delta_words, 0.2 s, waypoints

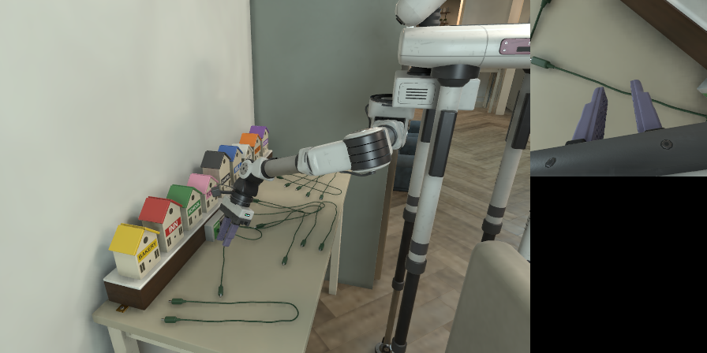R -140 568 843, -42 86 -28, -56 -1 83, 28. Base. Camera 642, -1 40 92, 100 3 0

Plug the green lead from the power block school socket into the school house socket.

R near 32 ccw 17 B500500500
